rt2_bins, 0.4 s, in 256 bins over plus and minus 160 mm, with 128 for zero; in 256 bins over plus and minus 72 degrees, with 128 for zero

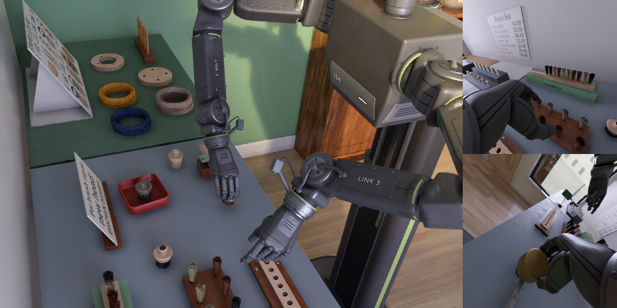R 418 -23 916, 0 1 -100, -4 100 1, 32, tips -3 21 101, 19 68 105, 3 64 105, -10 61 102, -23 63 92. L 485 268 1028, 43 -33 -84, -60 -80 1, 29, tips 13 -11 104, 13 -68 105, 5 -36 62, -9 -34 55, -18 -33 50. Base. Camera 757 801 1707, -31 -74 -60, -94 34 6

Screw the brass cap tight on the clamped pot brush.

0 132 129 128 129 128 128 200 130 127 128 128 128 128 128 128 128 128 126 128 128 128 128 128 128 128 128 128 128 164 128 128 128 128 128 128 128 128 128 128 128 128 128 128 128 128 128 128
